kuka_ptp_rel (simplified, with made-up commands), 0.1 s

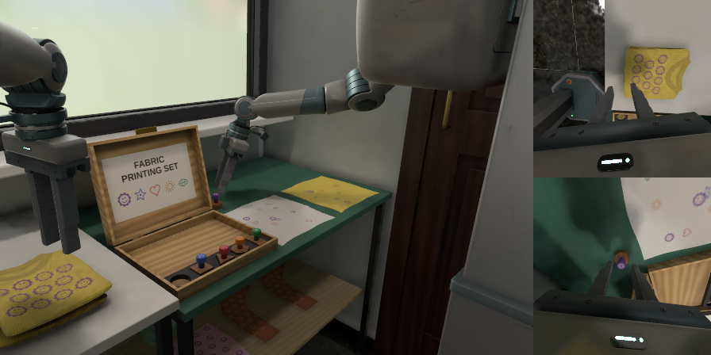R joints 48 20 -61 63 60 -64 -30, 708 -102 69, 15 31 -94, -90 44 0, 43. L joints 41 78 -68 122 68 -73 -29, 407 444 203, 0 0 -100, 96 27 0, 40. Torso joints 857. Base. Camera -194 602 502, 66 -67 -33, -70 -71 3

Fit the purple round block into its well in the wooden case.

R: PTP_REL {A1 -0.14, A2 -0.74, A3 0.01, A4 -1.60, A5 0.08, A6 0.77, A7 -0.95}
R: GRIP(35.9)
